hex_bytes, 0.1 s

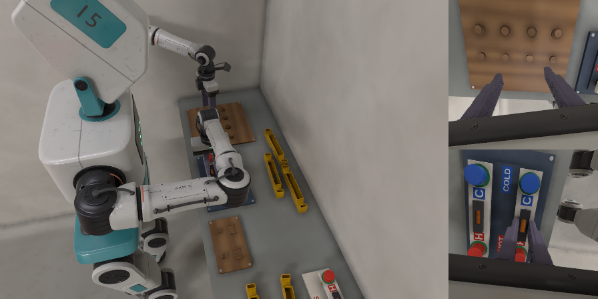R -60 930 768, 0 100 0, -98 0 -21, 18. L -79 883 1068, 0 100 0, 40 0 -92, 80. Base. Camera 991, -1 73 68, 100 2 0

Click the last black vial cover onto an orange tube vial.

800800800800800800FF5800800800800800800606800800800
